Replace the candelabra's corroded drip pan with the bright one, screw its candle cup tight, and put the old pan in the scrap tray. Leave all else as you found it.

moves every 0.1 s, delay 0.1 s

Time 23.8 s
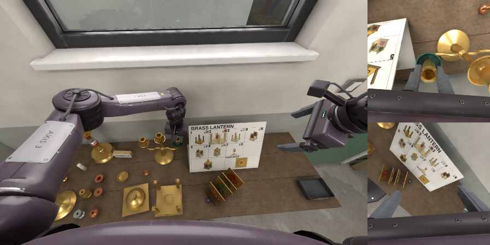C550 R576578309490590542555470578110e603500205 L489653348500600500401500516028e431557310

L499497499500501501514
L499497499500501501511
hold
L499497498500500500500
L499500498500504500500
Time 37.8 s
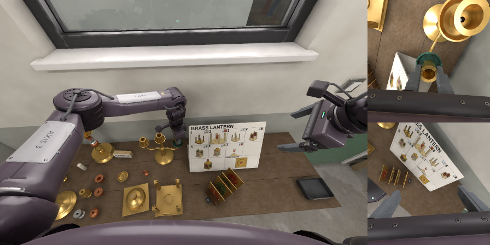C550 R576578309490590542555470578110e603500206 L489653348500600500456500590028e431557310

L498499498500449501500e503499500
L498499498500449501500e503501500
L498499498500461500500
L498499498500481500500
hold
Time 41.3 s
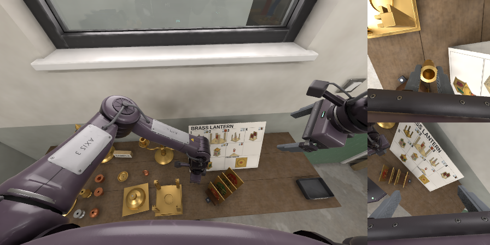C550 R576578309490590542555470578110e603500206 L512679306500600500521500598028e453562309

L499520498500510500500e500523494
L499517499500508499500e499519495
L499514499500506499500e500516495
L499511499501505500500e501513495
L499508499501504500500e501510496
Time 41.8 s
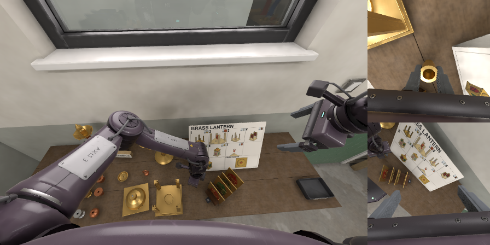C550 R576578309490590542555470578110e603500206 L512689306500600500536500593028e453574306

L499507499500504500500e501508497
Le501505498
hold
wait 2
R499499498500500500464 L499499499500500500540
L499499499500500500540
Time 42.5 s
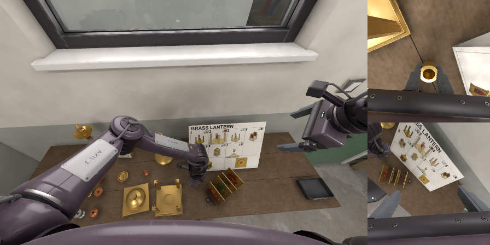C550 R576579309490590542555470578110e603500206 L512692306500600500540500591028e453577305

L499499499500500500540
L499499499500500500540
L499500499500500500527
hold
hold
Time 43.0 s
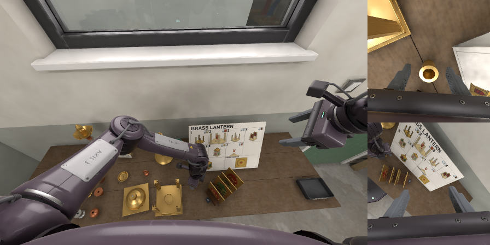C550 R576579309490590542555470578074e603500206 L512692306500600500540500591068e453577305

L500499499
L500492499
L499480499
L499469499
L498462499
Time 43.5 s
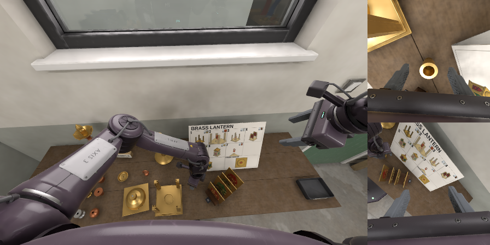C550 R576579309490590542555470578074e603500206 L512688306500600500541500591074e452575306

L498456499
L497451499e490472508
L491450499501502500500e486467508
L482451500501503501500
L472456501502505503500
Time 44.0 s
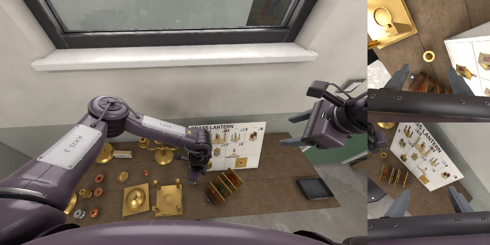C550 R576579309490590542555470578074e603500206 L511664306500600501542499591074e445561311

L462464502503507503500
L454473502503509504500e471465498
L449479502503509504500e468463495
L447486502503509504500
L447493503504510504500
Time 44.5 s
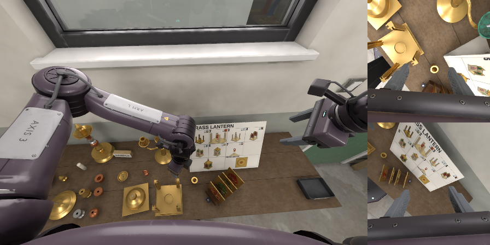C550 R576578309490590542555470578074e603500206 L490645307495600507554497584074e429542310

L446501502504510505500
L447506502504510505500
R499499499 L447511503503510504500
L448514503504509504500
L449517502504509504500e458514475
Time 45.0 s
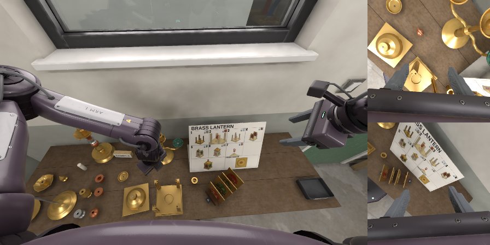C550 R576578309490590542555470578074e603500206 L461647310489598516569496572074e406540303

L451521502504510504500e453526467
L453525502504510504500e453533460
L454527502504509504500e458531455
L456530502504509504500e467526454
L459533502504510504500e474520457
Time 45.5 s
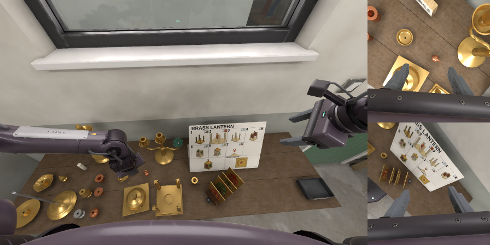C550 R576578309490590542555470578074e603500206 L435659312486596525581496559074e382552283

L463533502505510504500e481514463
L467531502505509503500e488511470
L472528502504508503500e492509479
L478523502503506502500e496509486
L484517502502505501500e498507491
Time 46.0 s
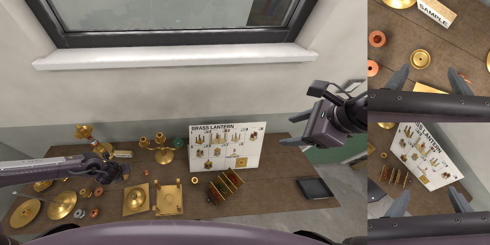C550 R576578309490590542555470578074e604500207 L415677313484593534590500544074e372560265

L487513502502504501500
L491509501502503501500
L497504499
hold
hold
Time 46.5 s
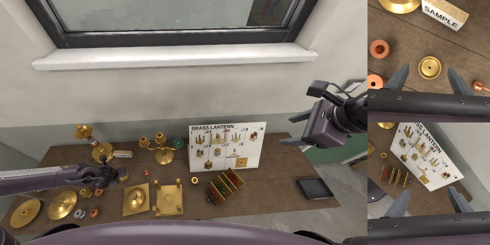C550 R576578309490590542555470578074e604500207 L409683314484591538592500539074e372563263

hold
hold
L501500500
R501499498 L502500501
R501499497
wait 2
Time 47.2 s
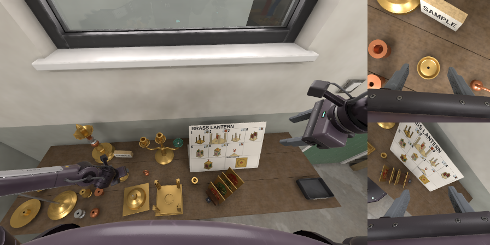C550 R576578309490590542555470578074e604500206 L409684315484591538592500539074e372563263

hold
R500500499
Re510509505
Re520519507
Re523523509
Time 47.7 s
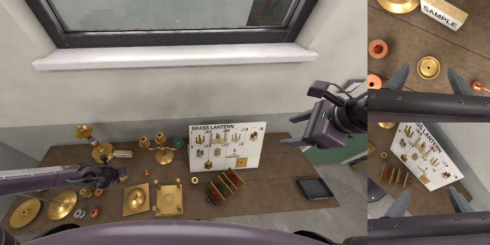C550 R576578309490590542555470578074e606502207 L409684315484591538592500539074e372563263

Re522524511
Re521525512 L501499499
Re519525514
R500500500500501501500e516522514
R499502504500504504500e511515512
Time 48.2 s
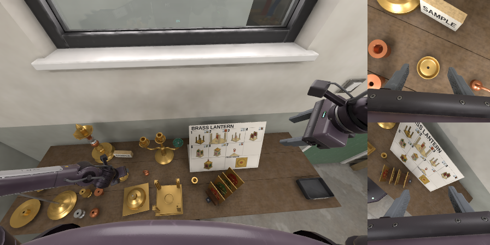C550 R576578309490590542555470578074e617515212 L409683315484591538592500539074e372563263

R498505507500506507500
R497507510500508510500
R496508512500510512500
R496508514500511514500
R496508515500511515500
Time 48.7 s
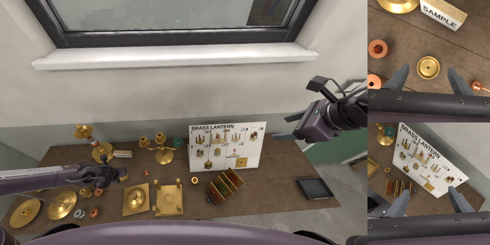C550 R575582315480588544571481568074e622523216 L409683315484591538592500539074e372563263

R496508515500511514500
R495509515500512514500
R494510515499512515500
R492511515499511515500
R487514516498511514500
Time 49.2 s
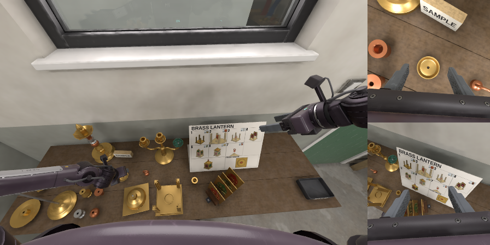C550 R572587324467581549586505551074e625529220 L409683314484591538592500539074e372563263

R480518516496511514500
R474522516493511514500
R469525515492510513500
R464528514491509512500
R459530512489508510500
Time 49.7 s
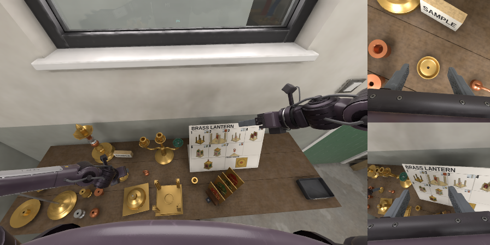C550 R558599334456576548589533531074e628547235 L409683314484591538592500539074e372563263

R456530509489506508500
R455529507490505506500
R455529504491505504500
R455529501491504502500
R455529497492503499500
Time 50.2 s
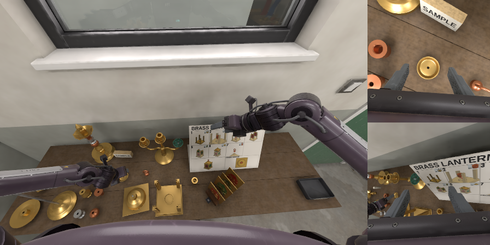C550 R534616338451579538587548512074e619576258 L409683314484591538592500539074e372563262

R455528495493502497500e468520535
R455527494493501495500e468509538
R457528494495501493500e467502538
R458529495498501490500e463500538
R461528496501500487500e457500537
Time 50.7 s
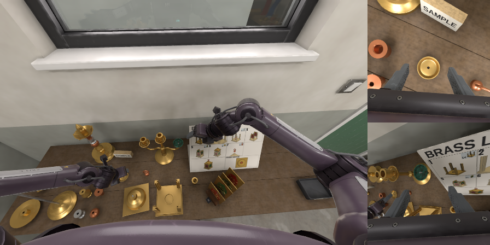C550 R509633337460587529591541504074e602585278 L409683314484591538592500539074e372563262

R468525498505500485500e455494535
R475521500507501484500e459492530
R483516501508500485500e462491524
R488512501508500488500e467489519
R491509501508500490500e472487516
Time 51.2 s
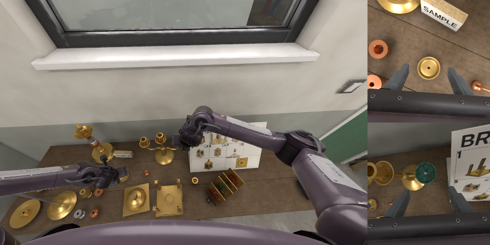C550 R495645337485591538599514506074e580583295 L410683314484591538592500539074e372563262

R493507501506500492500e474487513
R495506500504500493500e478490510
R497504500503500495500e483493507
hold
hold
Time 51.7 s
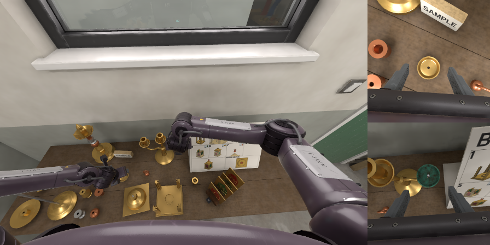C550 R491649338497589546600500507074e568577301 L410683314484591538592500539074e373563262

R501499498
hold
R500502501
R500509507
R499514512
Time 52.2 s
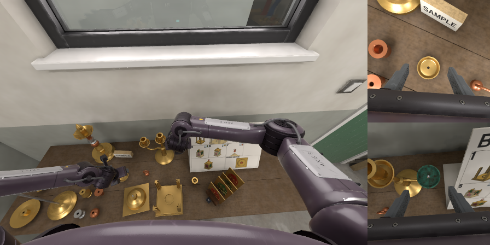C550 R491650339497589546600500507074e567577302 L410683314484591538592500539074e372563262

R500515514
R500513512
R500511510501500500500
R500508508
R500507507
